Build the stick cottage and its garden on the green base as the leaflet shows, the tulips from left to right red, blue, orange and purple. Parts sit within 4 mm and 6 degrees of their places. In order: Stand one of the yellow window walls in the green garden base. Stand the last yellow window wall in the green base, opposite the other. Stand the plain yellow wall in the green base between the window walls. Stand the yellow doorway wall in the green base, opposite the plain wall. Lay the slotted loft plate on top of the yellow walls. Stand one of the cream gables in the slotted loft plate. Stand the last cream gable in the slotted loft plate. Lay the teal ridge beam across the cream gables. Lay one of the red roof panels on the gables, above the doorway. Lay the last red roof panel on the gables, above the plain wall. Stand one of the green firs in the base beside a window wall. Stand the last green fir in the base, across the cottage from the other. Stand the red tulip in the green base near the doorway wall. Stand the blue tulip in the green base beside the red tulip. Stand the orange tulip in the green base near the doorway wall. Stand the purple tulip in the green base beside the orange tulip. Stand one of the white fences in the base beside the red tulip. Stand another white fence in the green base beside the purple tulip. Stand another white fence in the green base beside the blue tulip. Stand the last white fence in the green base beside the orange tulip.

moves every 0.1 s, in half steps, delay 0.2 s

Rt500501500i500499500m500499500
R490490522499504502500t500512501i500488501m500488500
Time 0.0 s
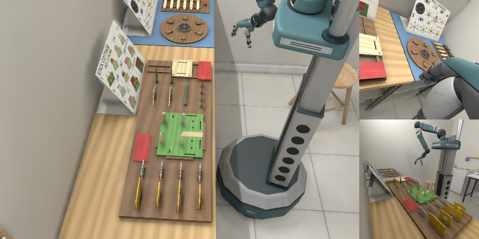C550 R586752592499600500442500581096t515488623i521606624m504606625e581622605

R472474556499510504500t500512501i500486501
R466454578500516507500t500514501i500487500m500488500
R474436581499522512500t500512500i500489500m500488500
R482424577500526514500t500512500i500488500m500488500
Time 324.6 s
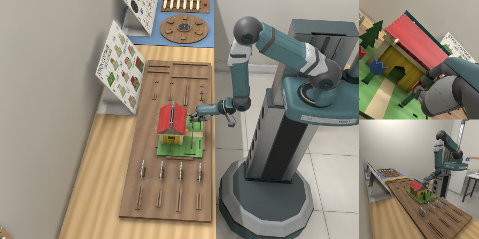C550 R529794493462592506409461517000t520561612i521571626m505541564e567668491

R498508499
R500506500
R502506501
R500508500499500497500
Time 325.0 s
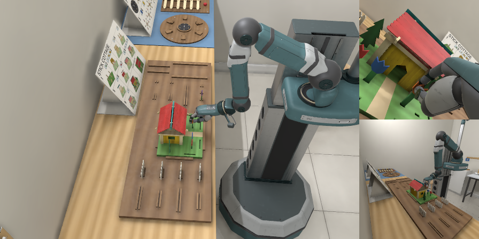C550 R529795493462592506409461517000t520561612i521571626m505541564e566670491

R500508500
hold
R500504500500500500500
hold
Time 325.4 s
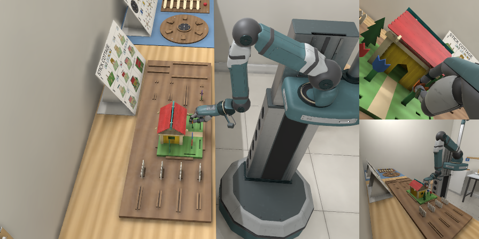C550 R529796493462592506409462517000t521562611i521572626m505541564e566670491

hold
R500498500
R500492500
R500486500
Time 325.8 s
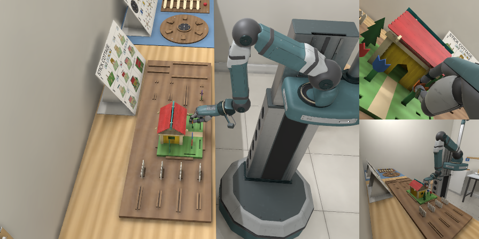C550 R529796493462592506409462517000t521562611i521572626m505541564e566670491

R502484501
hold
hold
hold
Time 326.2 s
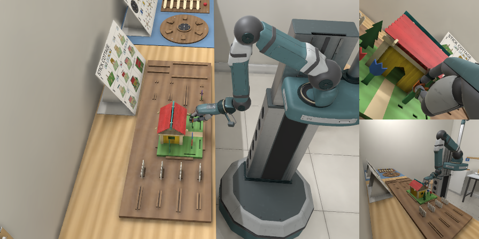C550 R529793493462592506409462518000t521562611i521572626m505541564e567668490

hold
R500502500499500497500
R502504501500500493500
R500506500
R500506500
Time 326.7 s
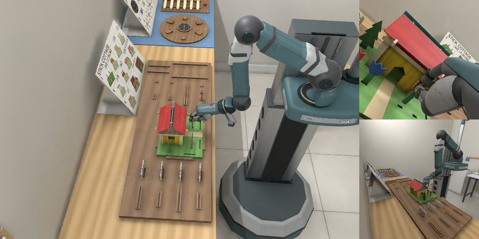C550 R529793493463593505409463518000t521562611i521572626m505541564e567667490

hold
hold
hold
R501504498
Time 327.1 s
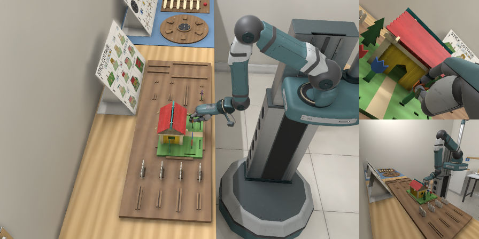C550 R529795493465594505408465517000t521562611i521572626m505541564e567667490

R501506498499500497500
R501508498
R500506500
R502508501
R500506500
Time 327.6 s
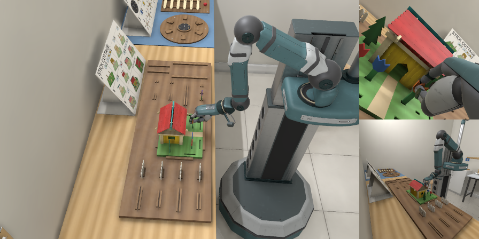C550 R529796493466594505408466517000t521562611i521572626m505541564e567668490

R500504500
hold
hold
hold
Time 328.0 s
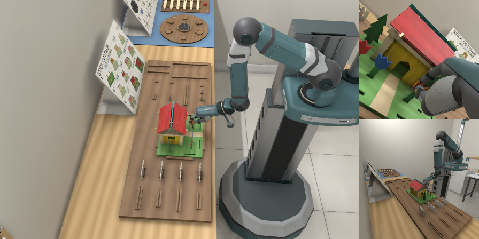C550 R529797493466594505408466517000t521562611i521572626m505541564e566669491

R500502500502498501500
R500504500503498499500
R500506500503498499500
R500506500504498501500
R500504500503498499500
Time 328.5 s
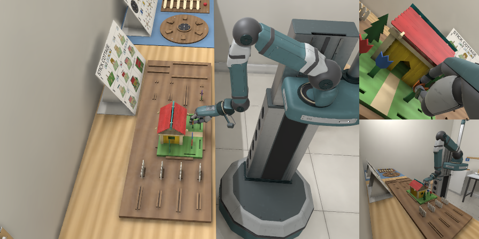C550 R529797493466594506408466516000t521562611i521572626m505541564e566670491

hold
hold
Rt498490506i500502500
Rt500491505i500503500
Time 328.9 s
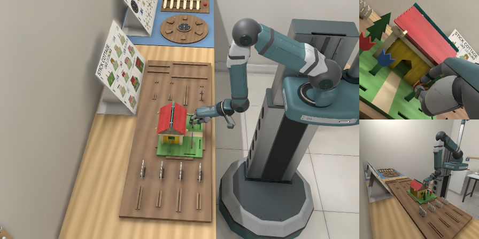C550 R529798493466594507407466515000t521562611i521572626m505541564e566670491

Rt501491505i500504500
Rt500491504i500502500
Rt498491504
Rt497491504
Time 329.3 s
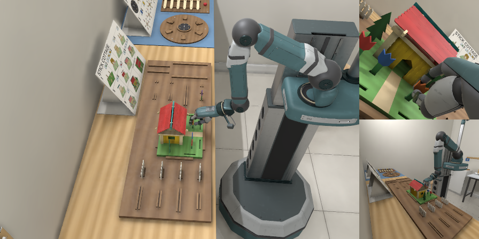C550 R529798493467594507407466515000t520554616i521575626m505541564e566670491

Rt497490503i500500499
Rt498490503
Rt498489503
Rt498491503
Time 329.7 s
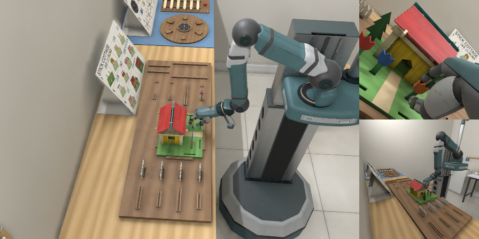C550 R529798493467594507407466515000t518543621i521575626m505541564e566670491

Rt498493502
hold
hold
Rt500499500
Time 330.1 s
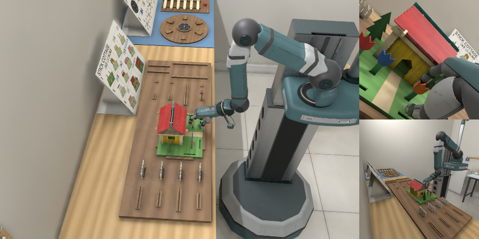C550 R529798493467594507407466515012t516531624i521576625m505541564e566670491

hold
R500498500
R503484499
R507468497
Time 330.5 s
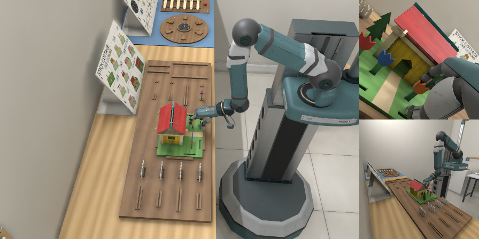C550 R529798493467594507407466515014t515529624i521576625m505541564e566670491

R506458495
R511458495
R530468509500504500500
R549480524500508500500
